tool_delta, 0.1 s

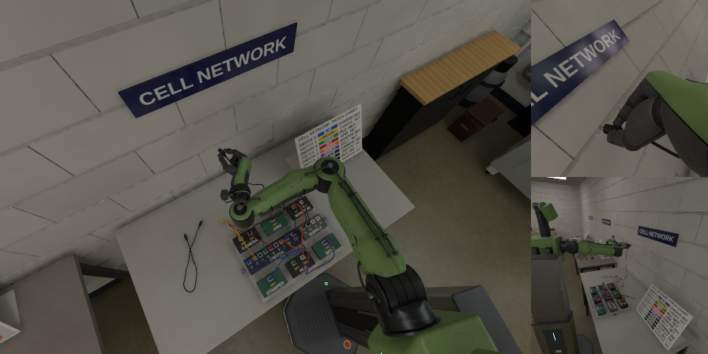R -119 720 417, -69 24 68, 68 -12 73, 1, tips 16 34 125, 16 57 126, 7 44 64, -10 43 56. Base. Camera 2116, 2 91 42, 100 -2 0

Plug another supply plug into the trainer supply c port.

R500500501500500500499t500509498i502492497m500500500r500500500 B500500500
